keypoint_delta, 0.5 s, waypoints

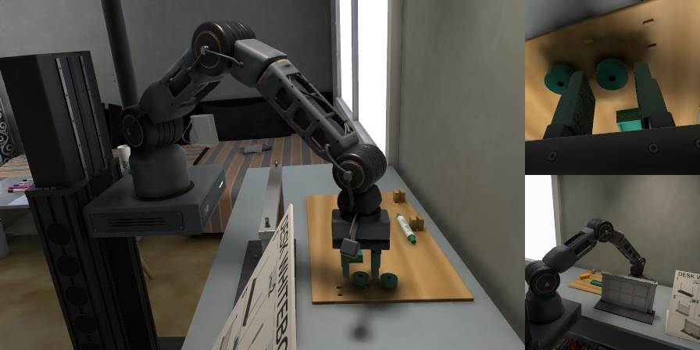R 142 403 613, 0 100 0, -98 0 19, 39. Base. Camera 446, -3 33 94, 100 9 0

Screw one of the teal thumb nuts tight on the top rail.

R500522500 B500500500
